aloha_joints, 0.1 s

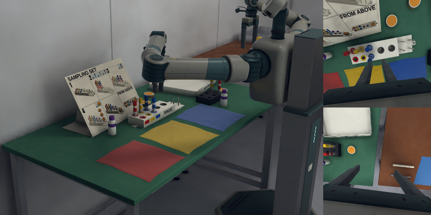R joints 106 76 -74 122 -70 113 -129, 419 -429 259, 0 0 -100, 0 -100 0, 128. L joints 97 59 -86 118 99 -98 59, 514 321 153, -1 0 -100, 0 -100 0, 36. Torso joints 614. Base. Camera -821 2005 899, 57 -73 -36, -79 -62 1
[1.699, 1.036, -1.493, 2.059, 1.721, -1.706, 1.034, 0.28, 1.843, 1.318, -1.299, 2.124, -1.214, 1.977, -2.254, 1.00, 0.614, 0.000, 0.000, 0.000]

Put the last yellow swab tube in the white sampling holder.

[1.715, 0.917, -1.505, 2.099, 1.742, -1.680, 1.193, 0.28, 1.842, 1.319, -1.299, 2.124, -1.214, 1.977, -2.254, 1.00, 0.614, 0.000, 0.000, 0.000]
